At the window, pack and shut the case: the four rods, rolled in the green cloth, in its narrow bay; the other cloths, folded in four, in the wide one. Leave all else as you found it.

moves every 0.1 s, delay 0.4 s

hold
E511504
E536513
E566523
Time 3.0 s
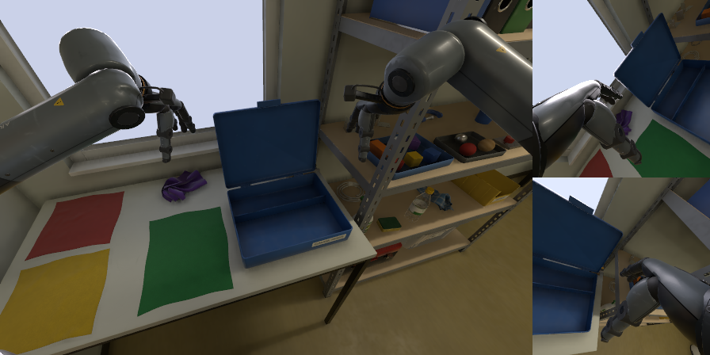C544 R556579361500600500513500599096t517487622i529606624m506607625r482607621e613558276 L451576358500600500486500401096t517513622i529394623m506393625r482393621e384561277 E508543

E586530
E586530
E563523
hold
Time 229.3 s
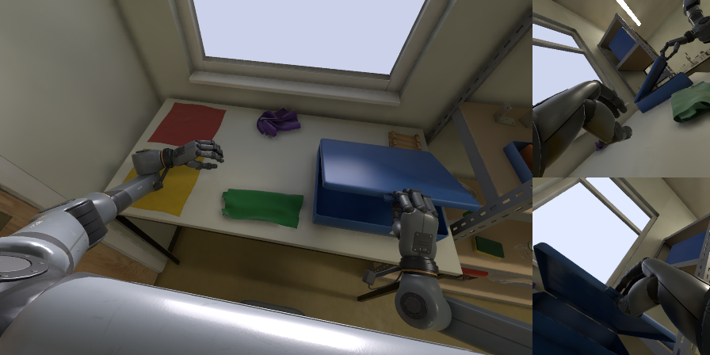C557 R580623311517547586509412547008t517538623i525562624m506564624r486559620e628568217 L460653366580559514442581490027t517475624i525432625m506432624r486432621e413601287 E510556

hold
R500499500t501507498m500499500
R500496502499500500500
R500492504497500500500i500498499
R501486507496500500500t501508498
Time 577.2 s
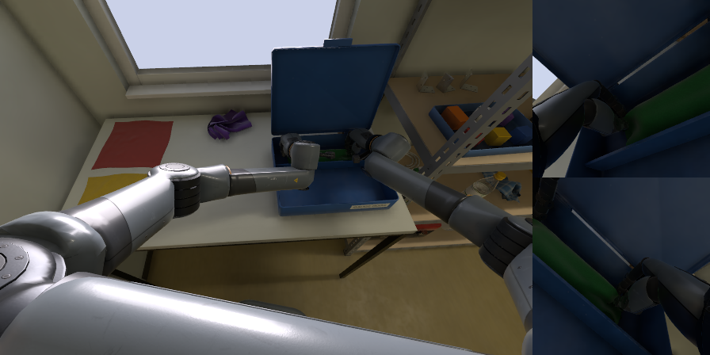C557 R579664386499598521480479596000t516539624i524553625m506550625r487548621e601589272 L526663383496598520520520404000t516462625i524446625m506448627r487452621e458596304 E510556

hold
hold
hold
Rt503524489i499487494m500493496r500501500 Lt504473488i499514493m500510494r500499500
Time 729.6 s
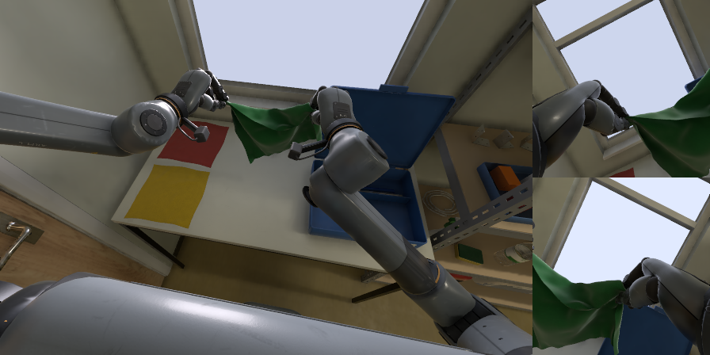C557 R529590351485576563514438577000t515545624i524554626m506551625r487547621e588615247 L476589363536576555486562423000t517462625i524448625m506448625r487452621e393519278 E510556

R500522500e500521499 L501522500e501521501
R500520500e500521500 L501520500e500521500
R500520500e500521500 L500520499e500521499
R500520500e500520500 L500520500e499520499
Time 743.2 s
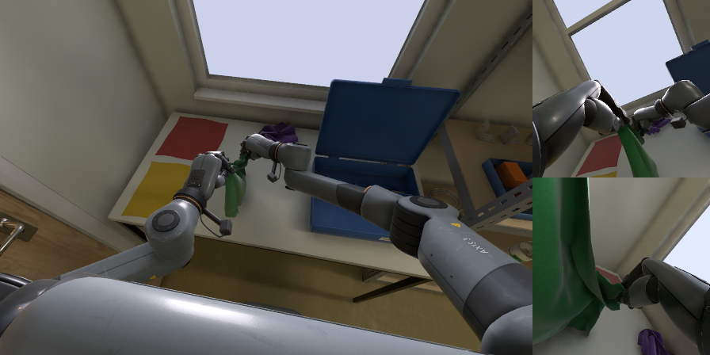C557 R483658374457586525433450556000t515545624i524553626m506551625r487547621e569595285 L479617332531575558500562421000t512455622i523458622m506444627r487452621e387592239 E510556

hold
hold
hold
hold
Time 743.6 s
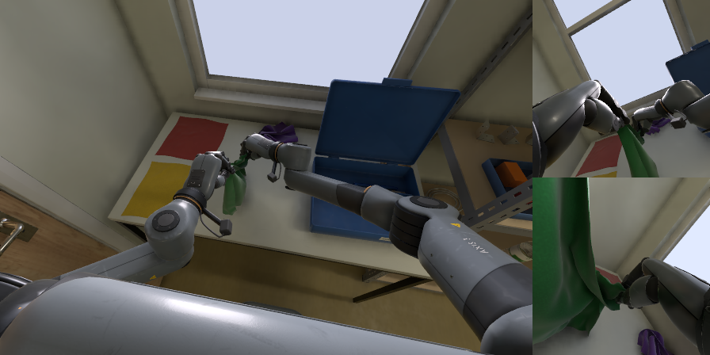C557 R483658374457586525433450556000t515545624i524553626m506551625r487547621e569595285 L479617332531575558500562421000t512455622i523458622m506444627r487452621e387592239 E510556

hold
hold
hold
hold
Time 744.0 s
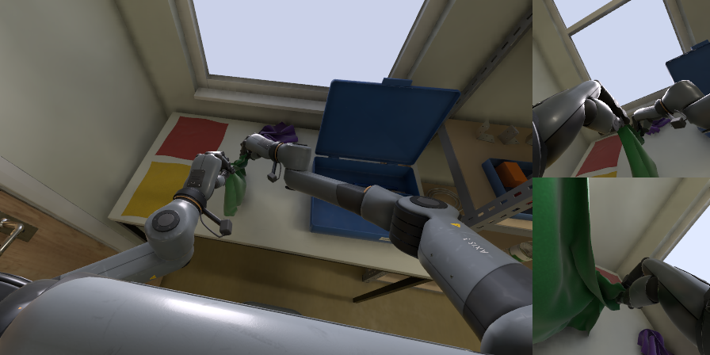C557 R483658374457586525433450556000t515545624i524553626m506551625r487547621e569595285 L479617332531575558500562421000t512455622i523458622m506444627r487452621e387592239 E510556

hold
hold
hold
hold
hold
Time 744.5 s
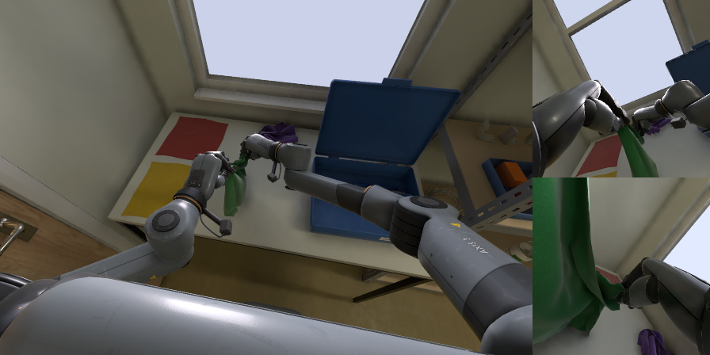C557 R483658374457586525433450556000t515545624i524553626m506551625r487547621e569595285 L479617332531575558500562421000t512455622i523458622m506444627r487452621e387592239 E510556

R500503500
R500506499499500499500 L500501500
R500510499499501497500 L500502500
R500513499499501496500 L500503500500499500500
R500517498499501496500 L500503500
R501518499499501496500 L500503500
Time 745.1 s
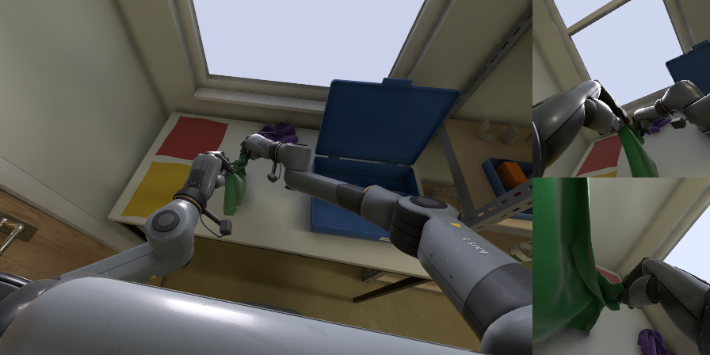C557 R483658374457586525433450556000t515545624i524553626m506551625r487547621e569595285 L479617332531575558500562421000t512455622i523458622m506444627r487452621e387592239 E510556

R501520499499502495500 L500504499
R500519499500502495500 L500504499
R500518499500501495500 L500503500
R501515499499501496500 L500502500
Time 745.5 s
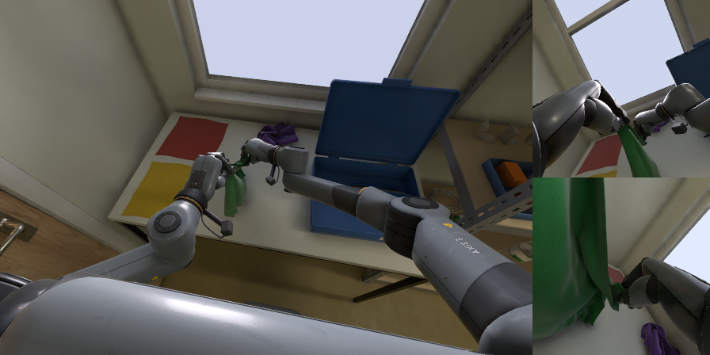C557 R484664374461589524432454557000t515545624i524553626m506551625r487547621e566596284 L479618332531575559500562421000t512455622i523458622m506444627r487452621e388593238 E510556

R501511499499501497500 L501502500
R501509500500501497500
hold
hold
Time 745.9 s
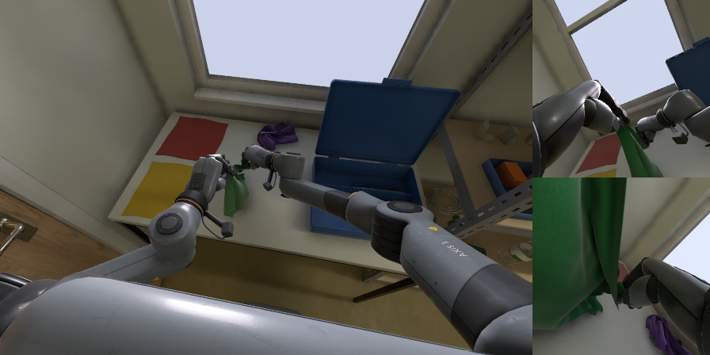C557 R484672373468591524430460559000t515546624i524553626m506551625r487547621e560598284 L479620332531575559500562421000t512455622i523458622m506444627r487452621e388593238 E510556

hold
R501501500
Rt505522490i499485494m500493496r500502500 L500499499
Rt503504497i500499498m500506500r499508500
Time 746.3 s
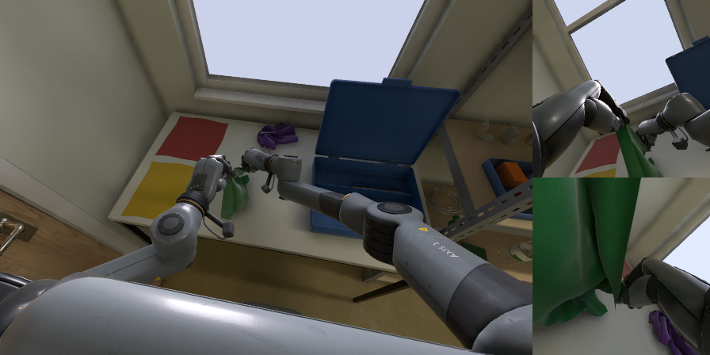C557 R484676373471593524429462560000t515546624i524553626m506551625r487547621e557598283 L479621332531575559500562421000t512454622i523458622m506444627r487452621e388594238 E510556

Rt502486500i501514499m500513500r498518501
Rt502480500i502519500m500523501r498520501
Rt502473500i502519499m500516500r499514500
Rt500483500i501511499m500510499r499509499
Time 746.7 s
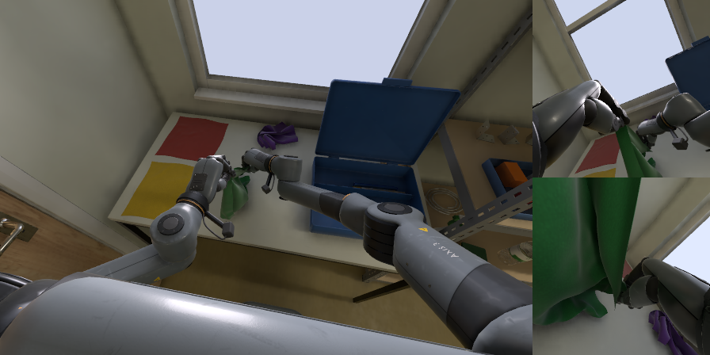C557 R484676373471593524429462560000t515546623i524553626m506551625r487548621e557598283 L479621332531575559500562421000t512454622i523458622m506444628r487452621e388594238 E510556

Rt500492500i500503499r499506499
hold
hold
hold
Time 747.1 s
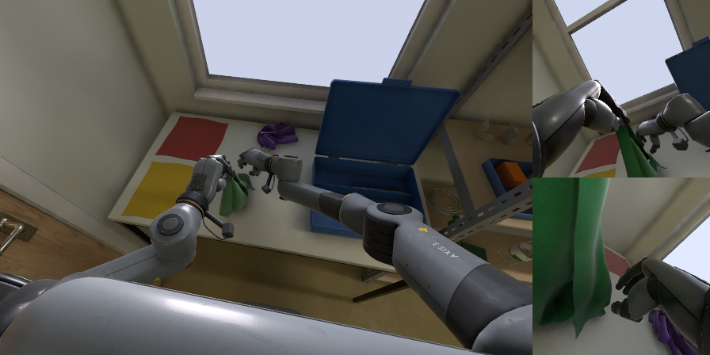C557 R484676373471593524429463560031t517524623i526572625m506571625r486568621e557599283 L479620332531575559500562421000t512454622i523458622m506444628r487452621e388594238 E510556

hold
hold
L500500500
hold
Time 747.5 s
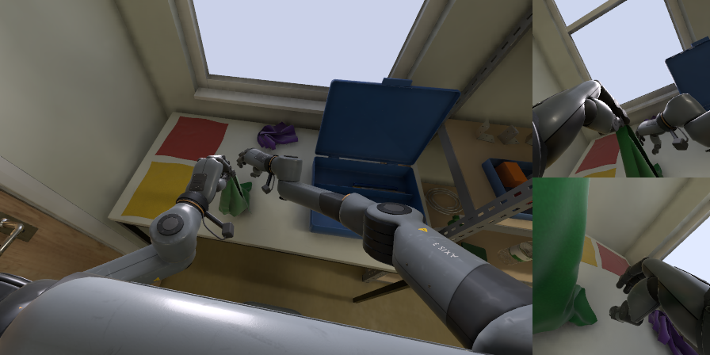C557 R484676373471593524429462560036t517520623i526573624m506573624r485573621e557599283 L479620332531575559500562421000t512454622i523458622m506444628r487452621e388594238 E510556

hold
hold
hold
hold
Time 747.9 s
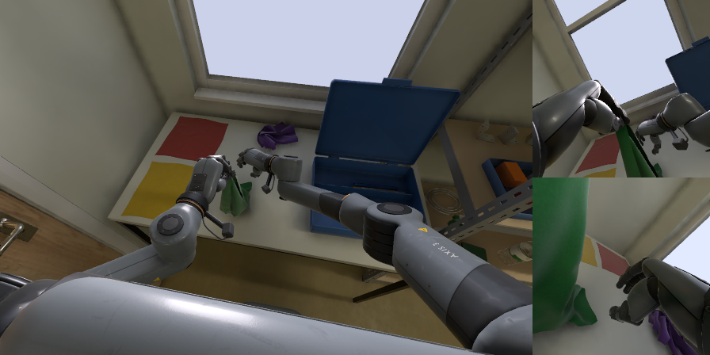C557 R484676373471593524429462560036t517520623i526573624m506573624r485573621e557599283 L479620332531575559500562421000t512454622i523458622m506444628r487452621e388594238 E510556

hold
R503496499498501501500
R506492498497501501500
R511487497496502501500
R515483496495504501500
R519481493493505502500
R520480490491506504500
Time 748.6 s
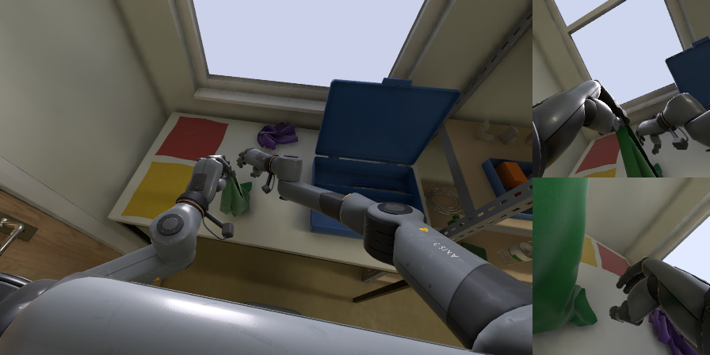C557 R485676373471593523429463560036t517520623i526573624m506573624r485573621e559598283 L479620332531575559500562421000t512454622i523458622m506444628r487452621e388594238 E510556

R521481487491507506500
R522484484490508507500
R523487482490509508500
R521488480490509509500
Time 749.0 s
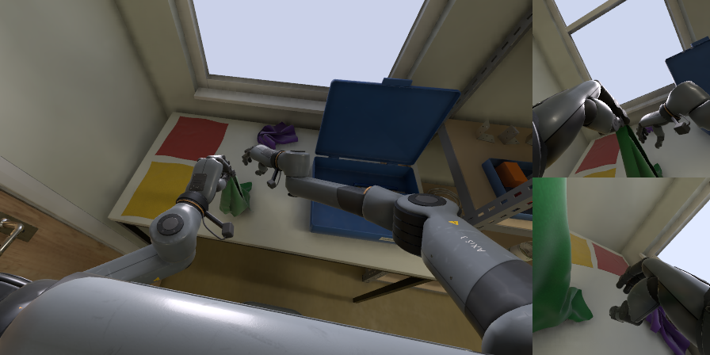C557 R491669371470594518434466567036t517520623i526573624m506573624r485573621e572593285 L479620332531575559500562421000t512454622i523458622m506444628r487452621e388594238 E510556

R520491478490509509500
R518492478491509509500
R516494478491509509500
R513495478491509509500
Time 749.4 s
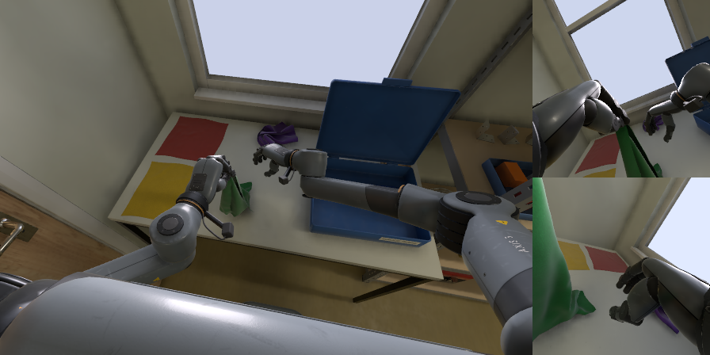C557 R500662364463592509446471579036t517520623i526573624m506573624r485573621e588589282 L479620332531575559500562421000t512454622i523458622m506444628r487452621e388594238 E510556

R510497478491509510500e516507477
R507499479491509510500e511509477
R503501480491509510500
R500503481492509511500
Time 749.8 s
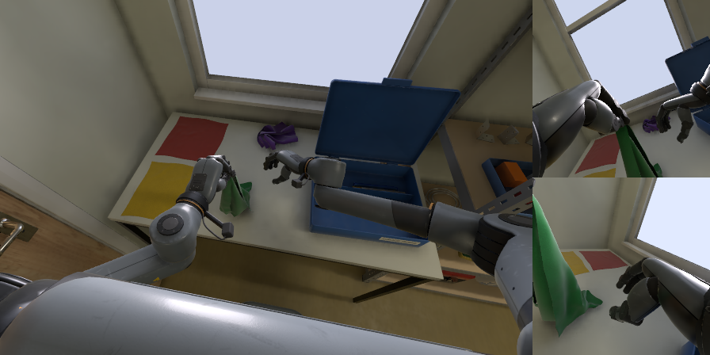C557 R507658354451587502461476589036t517520623i526573624m506573624r485573621e599591272 L479620332531575559500562421000t512454622i523458622m506444628r487452621e388594238 E510556

R499505481493509511500
R499505482494510511500
R500507482495510511500
R500508482495510511500
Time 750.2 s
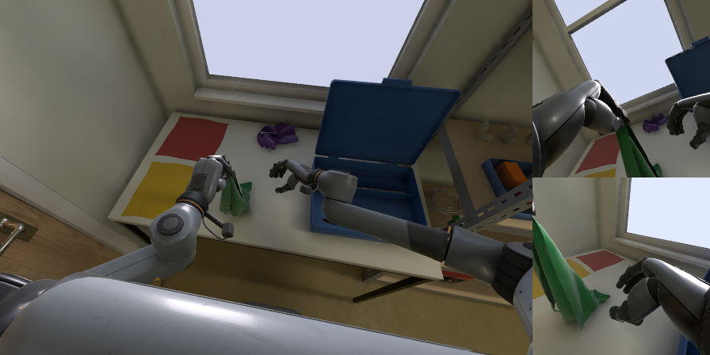C557 R510657345439579499478484596036t517520623i526573624m506573624r485573621e604595261 L479620332531575559500562421000t512454622i523458622m506444628r487452621e388594238 E510556

R499510482495511511500
R499511483496511511500
R499511484497510510500
R499510486498508508500
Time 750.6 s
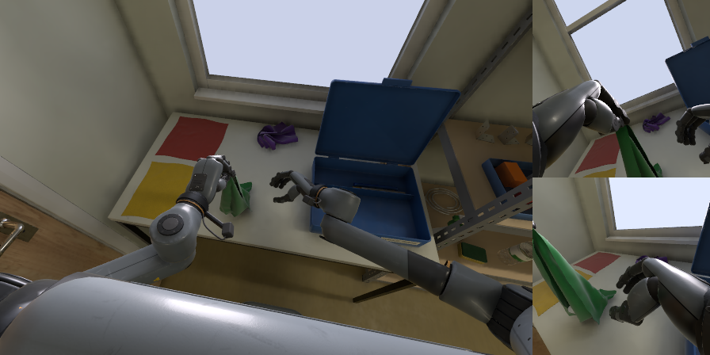C557 R509658337427568502494491599036t517520623i526573624m506573624r485573621e602605247 L479621332531575559500562421000t512454622i523458622m506444628r487452621e388594238 E510556

R499509490498506507500
R499507493499505505500
hold
hold
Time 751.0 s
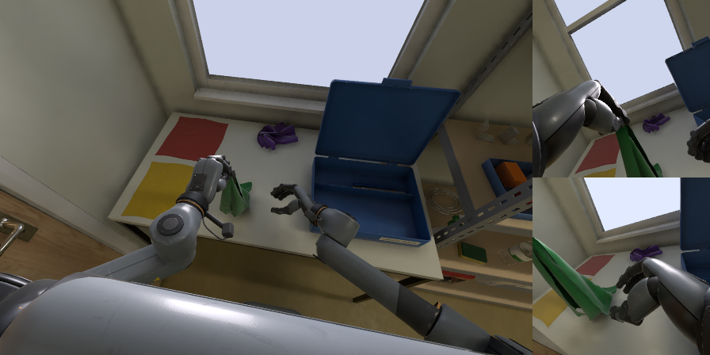C557 R509662330418556510511498599036t517520623i526573624m506573624r485573621e594615230 L479620332531575559500562421000t512454622i523458622m506444628r487452621e388594238 E510556

hold
hold
hold
R498501498t500505500i500497500m500495500r500496500
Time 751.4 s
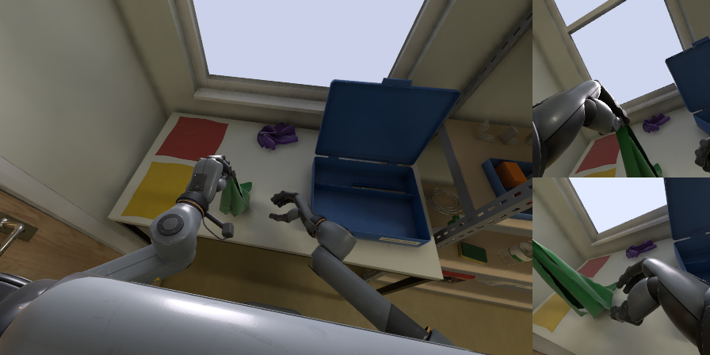C557 R508664327415550515518500598036t517520623i526573624m506573624r485573621e588618222 L479620332531575559500562421000t512454622i523458622m506444628r487452621e388594238 E510556

R497501496500501501500
R494502494500502501500t500505500i500496500m500495500r500496500
R492502493500503502500t500504500i500497500m500495500r500496500
R491503491500503502500t500504500i500497500m500497500r500496500
R489503490501503502500i500497500
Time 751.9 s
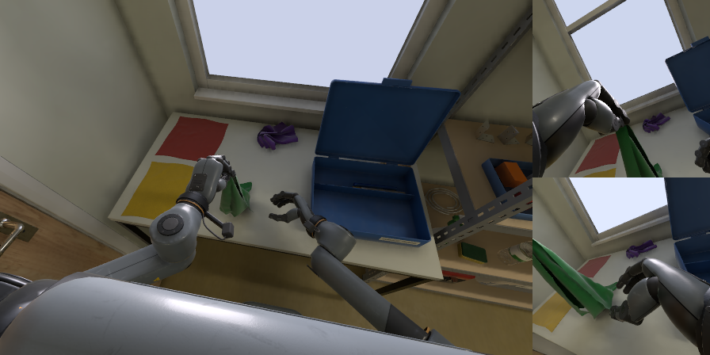C557 R508665327415550515518500598032t517522623i526572624m506571624r485571621e587618222 L479621332531575559500562421000t512454622i523458622m506444628r487452621e388594238 E510556

R488503490501503502500t500499500i500501500
R488504490501503502500t500505499i500498500m500498500
R488504491500503502500t500501500i500499500m500499500
R488505492500503502500t500503499i500499500
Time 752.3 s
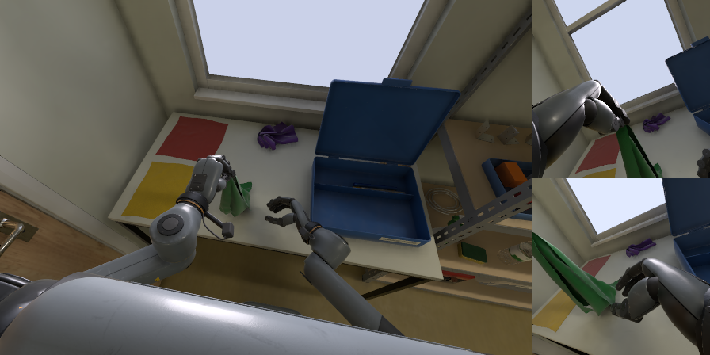C557 R504666324414548519522501598023t517527623i525568624m506565624r486567621e581620216 L479621332531575559500562421000t512454622i523458622m506444628r487452621e388594238 E510556

R487505493501503502500t501508498i500496499m500498499
R486505493501503503500t500499500i500501500m500501500
R486505495501502503500t500503500i500498500m500499500
R487506496500502502500t499495502i500501501m500502501
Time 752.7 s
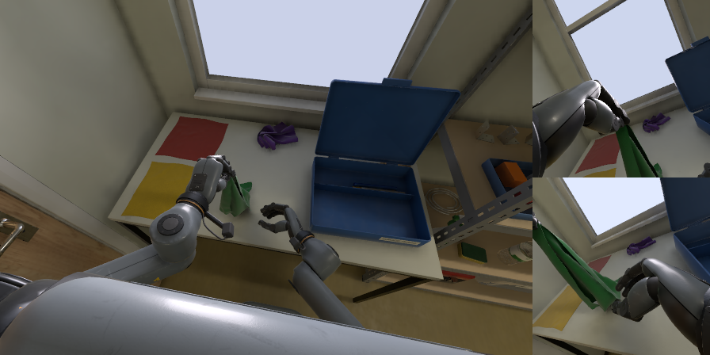C557 R499667320414545523526500596019t517530623i525566624m506564624r486566621e572622209 L479620332531575559500562421000t512454622i523458622m506444628r487452621e388594238 E510556

R487506497500502502500
R486506498501501503500m500501500
R486506500501500503500t500498500
R486506501501500503500
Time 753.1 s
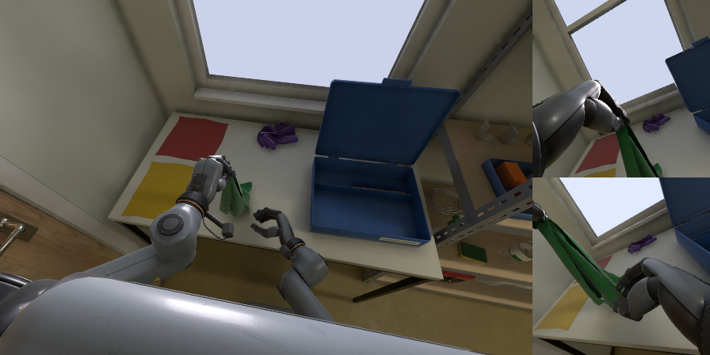C557 R493669318413541527530500595015t517532623i525565624m506564624r486566621e562622205 L479620332531575559500562421000t512454622i523458622m506444628r487452621e388594238 E510556

R487506502501500503500
R487507503501500503500
R487506504
R488506504500500502500
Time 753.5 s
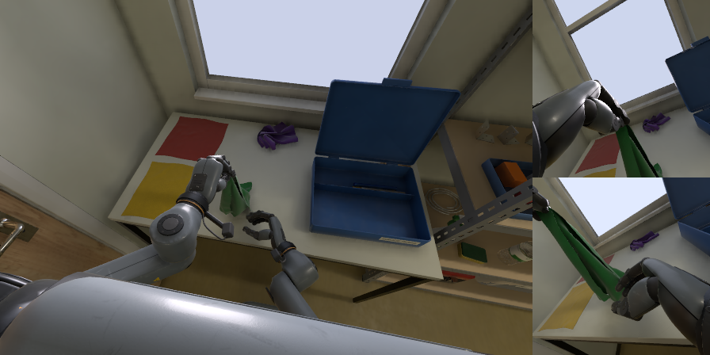C557 R487671317412537529531500595020t517529624i525566625m506565624r486566621e554622205 L479620332531575559500562421000t512454622i523458622m506444628r487452621e388594238 E510556

R488506505500500503500
R488506506501500502500
R492504509
R496501513
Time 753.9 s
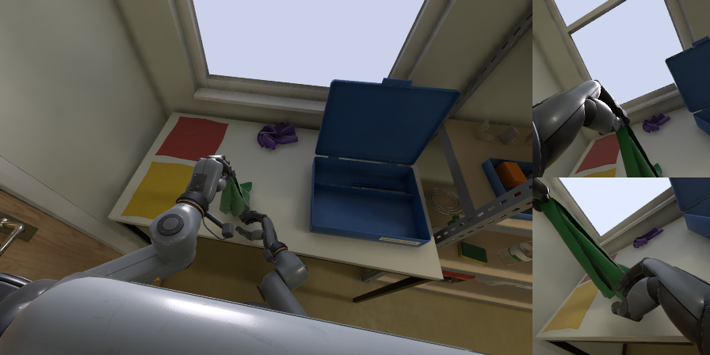C557 R481674319410533529531500595020t517528624i525566625m506565624r486566621e549622208 L479620332531575559500562421000t512454622i523458622m506444628r487452621e388594238 E510556

R499500513e502503512
R500500512e504503511
R501500509e503502508
R501500506e501500505
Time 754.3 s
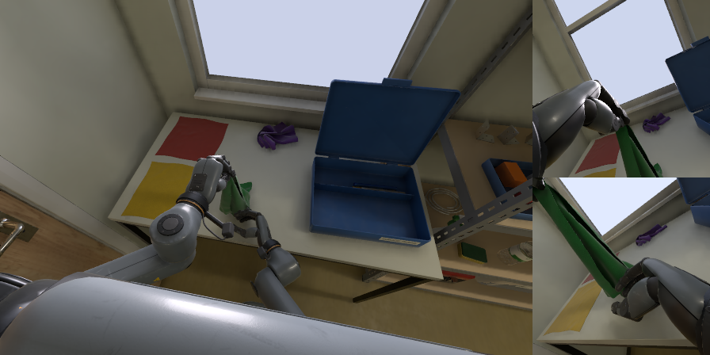C557 R477676322410531530531500595020t517528624i525566625m506565624r486566621e545623213 L479621332531575559500562421000t512454622i523458622m506444628r487452621e388594238 E510556

Re501500503
hold
hold
hold
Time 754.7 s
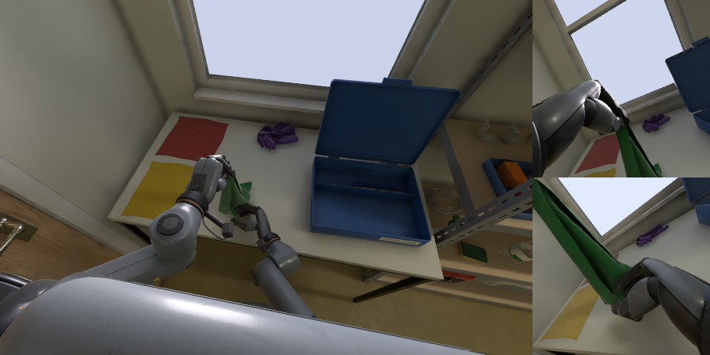C557 R477676327410531529531500595020t517528624i525566625m506565624r486566621e546624218 L479620332531575559500562421000t512454622i523458622m506444628r487452621e388594238 E510556

hold
R499500500
R497500501
R495501502
R493501502
R492501503500499501500
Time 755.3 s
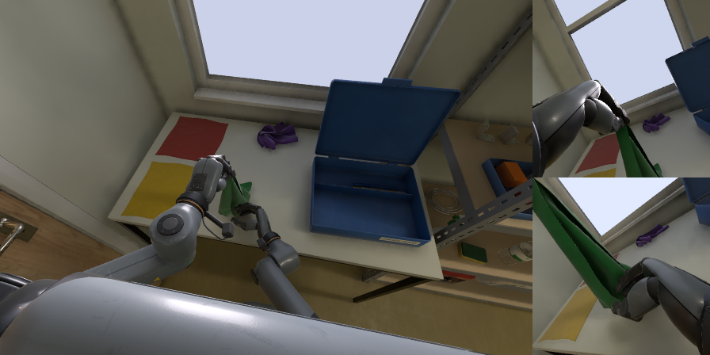C557 R477676327410531529531500595020t517528624i525566625m506565624r486566621e546624219 L479620332531575559500562421000t512454622i523458622m506444628r487452621e388594238 E510556

R491501503
R490500503500499500500e499500508
R490500503
R491501503500499500500
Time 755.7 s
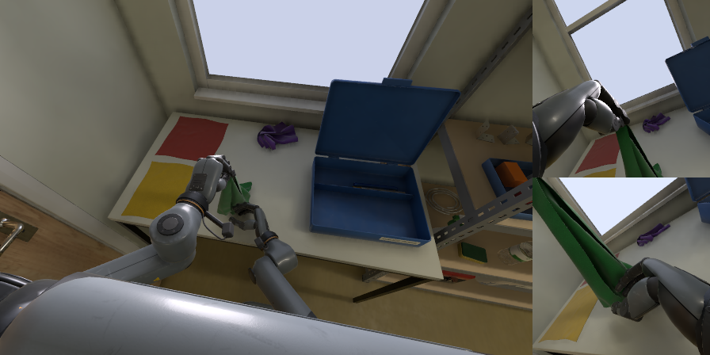C557 R475676328410531529531500595020t517528624i525566625m506565624r486566621e545623220 L479620332531575559500562421000t512454622i523458622m506444628r487452621e388594238 E510556

R493501503500499500500
R495501502
R496500501
hold
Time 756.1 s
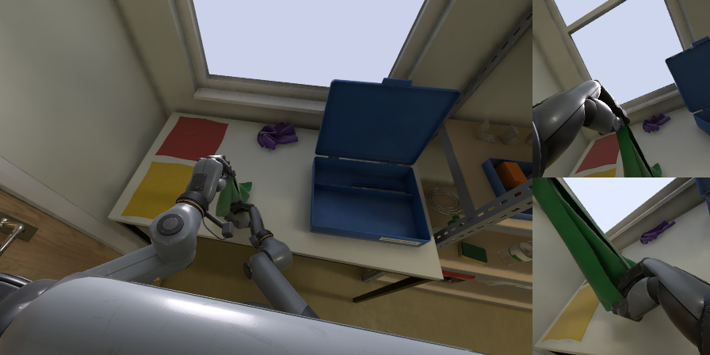C557 R471677329409530528530500595020t517528624i525566625m506565624r486566621e544623223 L479620332531575559500562421000t512454622i523458622m506444628r487452621e388594238 E510556

hold
hold
hold
hold
